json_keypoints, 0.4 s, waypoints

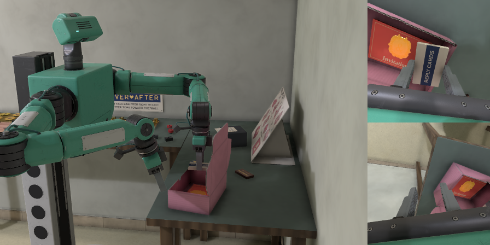R 490 -317 146, 24 21 -95, -45 89 8, 44. L 562 -29 102, 0 -2 -100, -8 100 -2, 53. Base. Camera 843 -1488 714, -22 93 -29, 97 23 -1
{"right": {"points": [461.7, -342.3, 259.8, 504.4, -345.8, 143.3, 475.5, -289.0, 148.5]}, "left": {"points": [562.3, -27.0, 221.8, 559.0, 7.1, 101.2, 565.0, -65.2, 102.4]}, "base": [0.0, 0.0, 0.000]}

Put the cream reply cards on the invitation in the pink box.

{"right": {"points": [461.6, -342.8, 259.8, 504.3, -346.2, 143.2, 475.5, -289.4, 148.5]}, "left": {"points": [569.7, -140.1, 220.4, 574.6, -108.3, 100.0, 565.3, -175.5, 100.9]}, "base": [-0.2, -0.2, 0.000]}
